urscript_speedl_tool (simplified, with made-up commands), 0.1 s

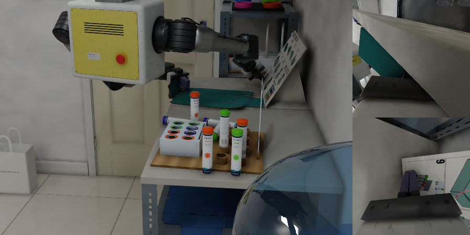R 414 626 2338, 61 64 46, 72 -70 2, 0. L 47 623 2209, 55 14 -83, 83 -1 55, 0. Base. Camera 1528, 0 34 94, 100 0 0

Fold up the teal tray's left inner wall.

right: speedl(in_tool([0.000, 0.000, 0.000, 0.00, 0.00, 0.00]), a=5)
right: rq_move(241)
left: speedl(in_tool([-0.004, -0.030, 0.020, 0.00, 0.00, 0.00]), a=5)
left: rq_move(255)
set_base([0.000, 0.000, 0.00])
